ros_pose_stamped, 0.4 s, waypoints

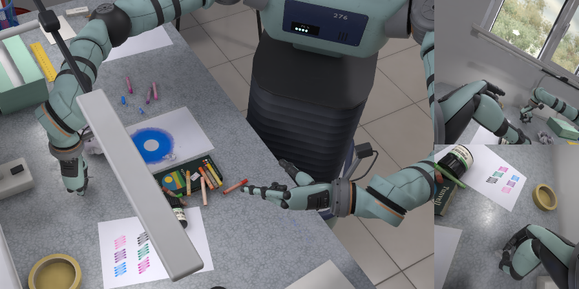R 637 -400 23, -52 -9 -85, 84 15 -53, 0, tips 13 34 90, 16 43 92, 5 38 52. L 660 -28 217, -44 -87 -24, -86 48 -16, 61, tips 13 11 103, 13 -89 104, 5 -37 62. Camera 1223 18 963, -62 -15 -77, -28 96 4
right_pose: {position: {x: 0.6367, y: -0.4001, z: 0.0230}, orientation: {x: -0.617, y: -0.738, z: 0.209, w: 0.177}}
right_gripper: {position: 0.0000}
right_thumb: {thumb_x: 0.0126, thumb_y: 0.0344, thumb_z: 0.0900}
right_index: {index_x: 0.0161, index_y: 0.0430, index_z: 0.0919}
right_middle: {middle_x: 0.0050, middle_y: 0.0378, middle_z: 0.0524}
left_pose: {position: {x: 0.6596, y: -0.0276, z: 0.2170}, orientation: {x: 0.356, y: -0.702, z: 0.365, w: 0.498}}
left_gripper: {position: 0.0608}
left_thumb: {thumb_x: 0.0128, thumb_y: 0.0106, thumb_z: 0.1030}
left_index: {index_x: 0.0125, index_y: -0.0889, index_z: 0.1038}
left_middle: {middle_x: 0.0052, middle_y: -0.0367, middle_z: 0.0623}

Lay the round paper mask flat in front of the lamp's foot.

right_pose: {position: {x: 0.6467, y: -0.3979, z: 0.0134}, orientation: {x: -0.618, y: -0.737, z: 0.210, w: 0.175}}
right_thumb: {thumb_x: 0.0175, thumb_y: 0.0523, thumb_z: 0.0771}
right_index: {index_x: 0.0202, index_y: 0.0261, index_z: 0.0784}
right_middle: {middle_x: 0.0050, middle_y: 0.0379, middle_z: 0.0523}
left_pose: {position: {x: 0.6597, y: -0.0278, z: 0.2168}, orientation: {x: 0.355, y: -0.702, z: 0.365, w: 0.498}}
left_gripper: {position: 0.0610}
left_thumb: {thumb_x: 0.0128, thumb_y: 0.0109, thumb_z: 0.1029}
left_index: {index_x: 0.0126, index_y: -0.0890, index_z: 0.1039}
left_middle: {middle_x: 0.0051, middle_y: -0.0370, middle_z: 0.0622}
